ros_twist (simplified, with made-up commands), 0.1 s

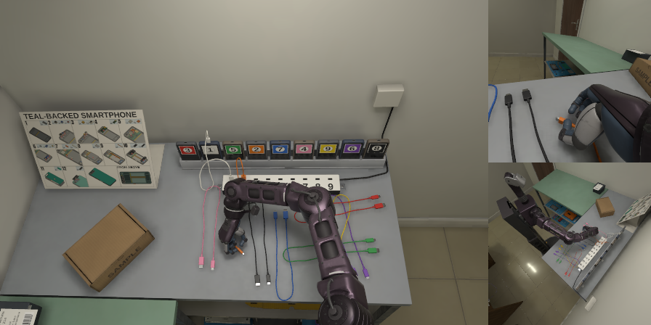R 399 -342 20, -43 24 -87, 49 87 0, 5, tips 15 27 89, 15 51 91, 5 37 62, -8 34 55, -18 33 49. Base. Camera 160 25 1240, 23 -47 -85, -95 -31 -8

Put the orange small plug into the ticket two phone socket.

twist: {linear: {x: 0.001, y: 0.006, z: 0.004}, angular: {x: 0.16, y: 0.23, z: 0.05}}
gripper: {position: 0.003}
thumb: {thumb_x: 0.000, thumb_y: -0.022, thumb_z: 0.011}
index: {index_x: 0.001, index_y: 0.012, index_z: 0.011}
middle: {middle_x: 0.003, middle_y: 0.000, middle_z: 0.019}
ring: {ring_x: 0.003, ring_y: 0.000, ring_z: 0.019}
little: {little_x: 0.000, little_y: 0.002, little_z: 0.019}
cmd_vel: {linear: {x: 0.000, y: 0.000}, angular: {z: 0.00}}
